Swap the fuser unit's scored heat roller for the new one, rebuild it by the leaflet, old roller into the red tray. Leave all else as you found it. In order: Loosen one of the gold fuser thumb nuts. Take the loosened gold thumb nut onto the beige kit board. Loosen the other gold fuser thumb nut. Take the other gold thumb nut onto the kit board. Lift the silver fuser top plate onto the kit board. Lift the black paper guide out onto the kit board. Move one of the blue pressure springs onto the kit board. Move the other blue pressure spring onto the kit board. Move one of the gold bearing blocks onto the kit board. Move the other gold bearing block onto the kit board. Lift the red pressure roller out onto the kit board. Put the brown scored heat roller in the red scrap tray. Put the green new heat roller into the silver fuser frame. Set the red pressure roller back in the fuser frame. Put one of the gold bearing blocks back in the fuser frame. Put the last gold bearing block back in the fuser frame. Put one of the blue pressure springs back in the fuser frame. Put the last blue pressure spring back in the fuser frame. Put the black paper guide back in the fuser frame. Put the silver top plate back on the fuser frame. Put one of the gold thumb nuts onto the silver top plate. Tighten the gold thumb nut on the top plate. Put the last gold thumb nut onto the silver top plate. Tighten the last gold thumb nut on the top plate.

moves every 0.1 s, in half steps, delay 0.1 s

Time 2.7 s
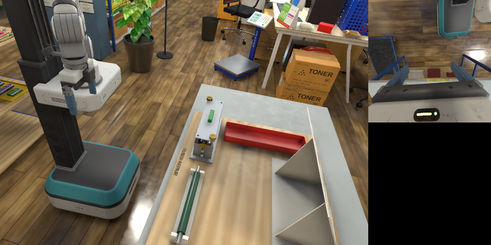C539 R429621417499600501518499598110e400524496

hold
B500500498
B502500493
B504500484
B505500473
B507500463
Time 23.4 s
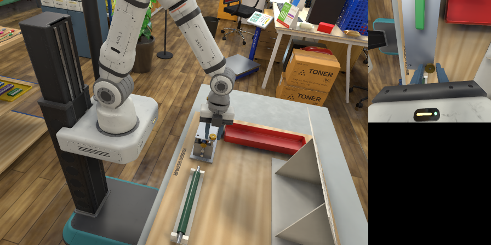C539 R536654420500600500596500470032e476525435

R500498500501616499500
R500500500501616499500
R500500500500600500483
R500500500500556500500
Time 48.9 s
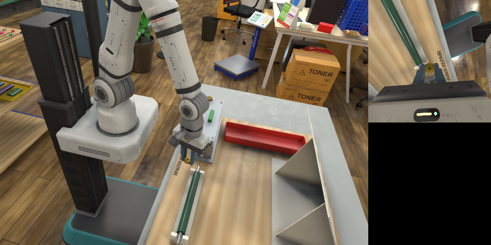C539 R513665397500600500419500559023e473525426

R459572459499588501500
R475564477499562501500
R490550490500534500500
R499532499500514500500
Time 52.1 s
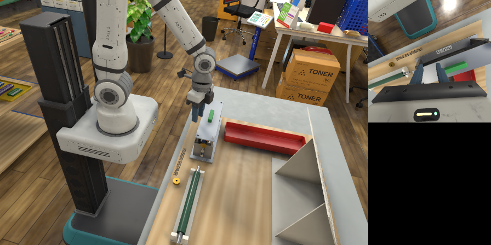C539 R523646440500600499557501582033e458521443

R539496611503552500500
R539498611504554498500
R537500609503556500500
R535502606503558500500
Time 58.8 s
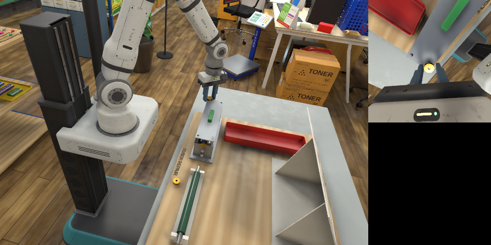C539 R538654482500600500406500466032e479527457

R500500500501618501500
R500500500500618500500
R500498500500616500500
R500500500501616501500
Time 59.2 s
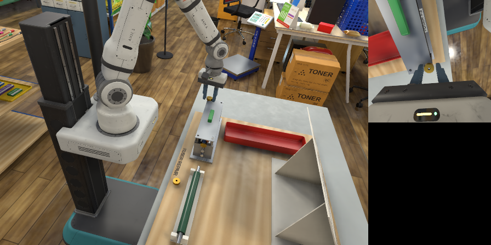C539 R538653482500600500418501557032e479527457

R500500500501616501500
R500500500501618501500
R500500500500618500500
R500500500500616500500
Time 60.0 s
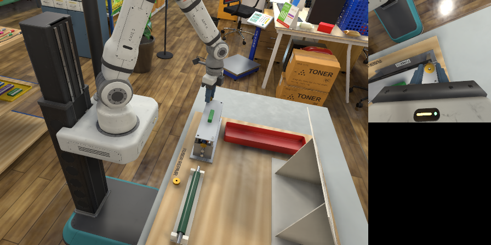C539 R538653482500600500558500581032e479527457

R500500500501616501500
R500500500503616500500
R500500500500618500500
R499500501500618500500
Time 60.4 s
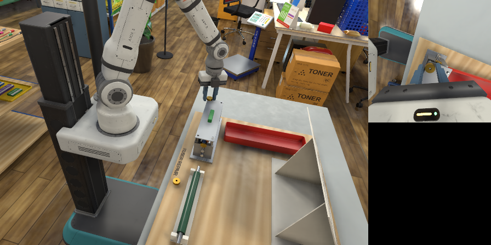C539 R538653482500600500600500500032e479527457

R501500501500616500500
R500500500500592500483
R500500500500546500500
hold
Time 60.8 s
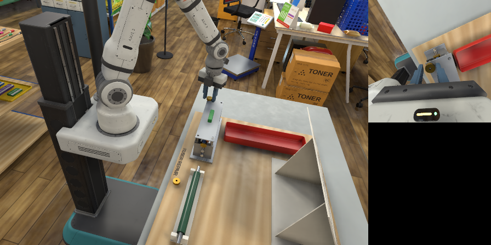C539 R538654482500600499581500441025e479527457

hold
R497498500500500500500
hold
R497498500500474500500
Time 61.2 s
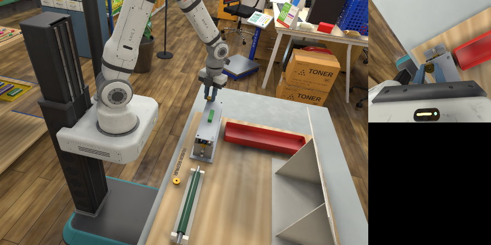C539 R538654482500600499580500441023e479527457

R497498500500428500500
R497498500500396500500
R497498500500384500500
R497498500500380500500
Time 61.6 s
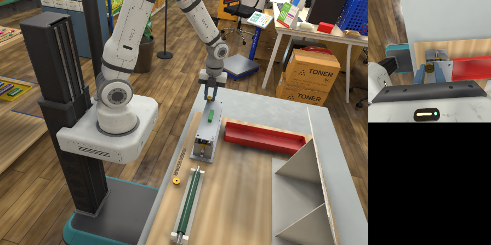C539 R538654482500600500599500489023e479527457

R497498500499380499500
R497498500499380499500
R497498500499380499500
R497498500499380499500
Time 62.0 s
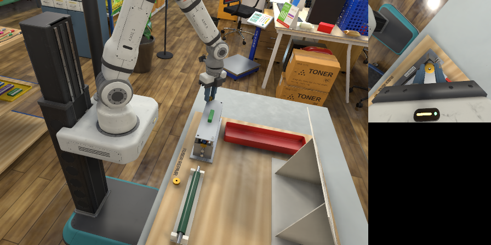C539 R538653482500600500566500575023e479527457

R497498500499382499500
R497498500499382499500
R499498501499380501500
R499498501497380500500
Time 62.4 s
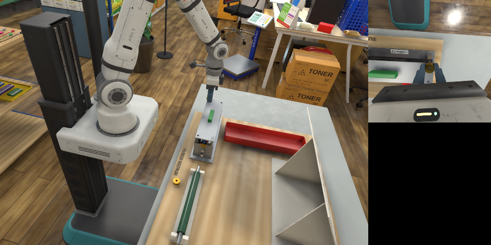C539 R538653482500600500488500599023e479527456

R499498501499380499500
R499498501499380499500
R499498501499380499500
R499498501499382499500
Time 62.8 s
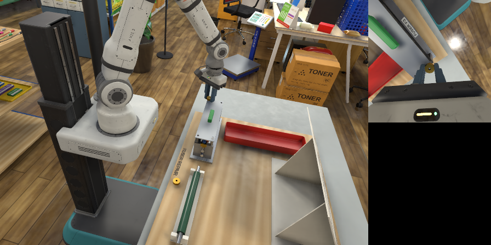C539 R538653481500600500418500557023e479527456

R499498501499382499490
R499498501499380499500
R499498501499380499500
R499498501499380499500
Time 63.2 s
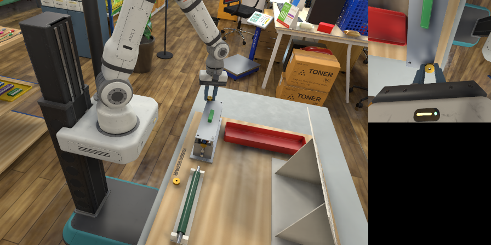C539 R538653481499600500403499476023e479527457

R497498503499380499500
R497498503500380497500
R496498502500380497500
R496498502499380499500
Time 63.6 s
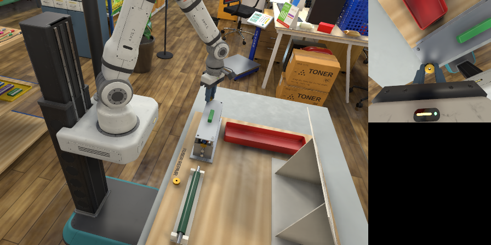C539 R538653481500600500445500417023e479527457

R496498502500382500500
R496498502500406500500
R497498500500450500500
hold
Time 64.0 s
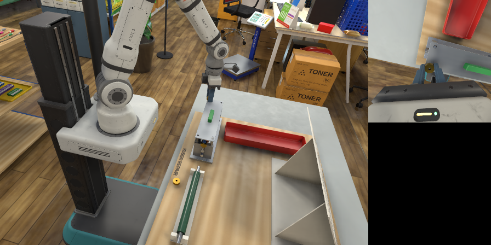C539 R538653482500600500513500401023e479527456

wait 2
R497498500500498500510
R497498500500498500509
hold
R499498501500500500500
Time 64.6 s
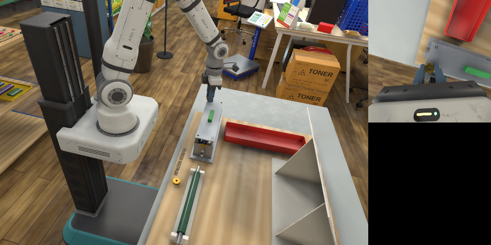C539 R538653482500600500516500401030e479527456

hold
R500500500
R499500499500524500500
R500500500500570500500
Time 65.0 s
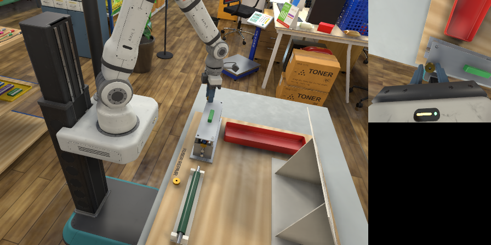C539 R538653482500600500516500401032e479527456

R501500501501604501500
R500500500501614501500
R500500500500616500500
R500500500500618500500
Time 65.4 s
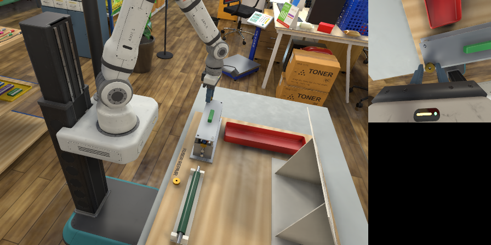C539 R538653482500600500445500416032e479527457

R500500500501618501500
R499498499501616501500
R500498500500616500500
R500500500500616500500
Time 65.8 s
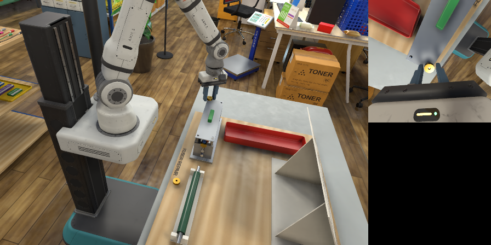C539 R538653482500600500401500486032e479527456

R500500500501618501500
R500500500501618501500
R500500500500616500500
R500500500500616500500
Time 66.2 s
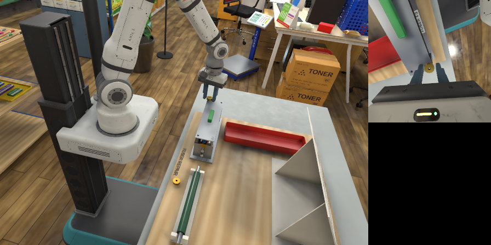C539 R538653482500600500424500565032e479527457

R500500500501616501500
R500498500501618501500
R500500500501618501500
R500500500500616500500
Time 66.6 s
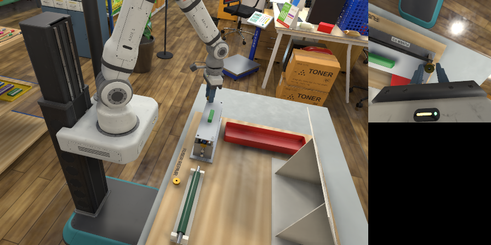C539 R538653482500600500488500599032e479527457

R500500500500616500500
R499500501501616499500
R500500500501618499500
R499498499501618501500
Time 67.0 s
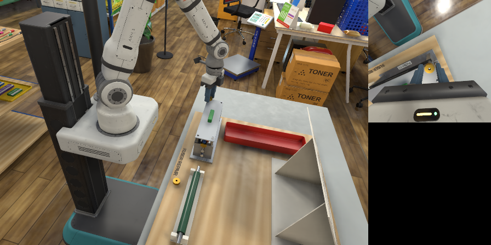C539 R538653482500600500573500568032e479527457

R500498500501616501500
R500500500501616501500
R500500500500616500500
R500500500500616500500
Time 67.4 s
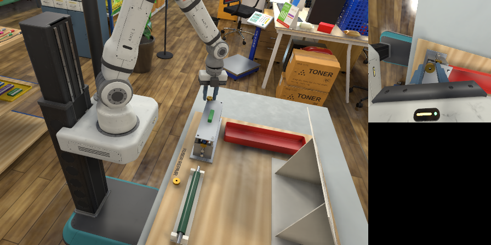C539 R538653482500600500599500490032e479527457

R500500500500592500483
R500500500501548499500
hold
R500500500500500500500
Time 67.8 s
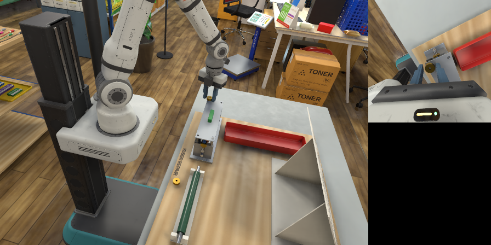C539 R538653482500600500581500441027e479527456

hold
hold
R499498501500474500500
R499498501500430500500
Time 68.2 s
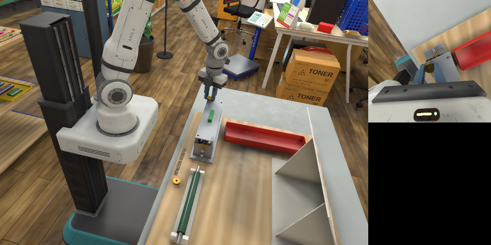C539 R538653482500600500582500443023e479527456

R499498501500396500500
R499498501497384500500
R499498501499382499500
R499498501499382499500
